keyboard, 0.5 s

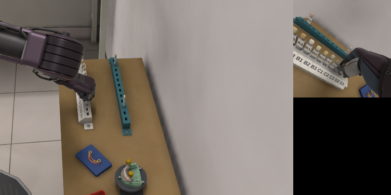R -86 850 838, 12 99 3, 99 -12 9, 0, tips 13 33 104, 14 46 105, 6 37 53, -8 35 48, -18 35 43. Base. Camera 908, 8 70 71, 99 -12 0

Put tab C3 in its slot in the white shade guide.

> z3 thumb -1 -8 1 index -2 11 2 middle 0 0 1 ring 0 0 1 little 0 0 1
